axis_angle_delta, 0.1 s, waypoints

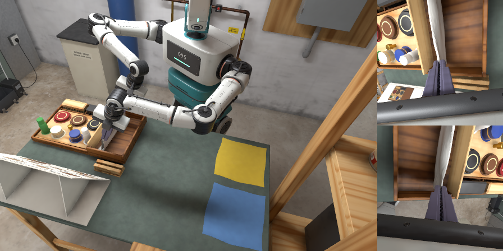R 401 -126 101, 21 -31 -93, 47 -80 37, 3. L 564 -32 103, 16 -34 -93, -47 80 -38, 3. Base. Camera 835 641 898, -53 -44 -73, -69 72 7

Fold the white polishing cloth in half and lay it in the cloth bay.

right position: -0.5 0.9 -0.8; rotation: 0.89 0.46 -0.06 2.0; gripper: 0.4
left position: -0.5 1.0 -0.9; rotation: 0.81 0.58 0.02 1.9; gripper: 0.4
base: 0.0 0.0 0.0
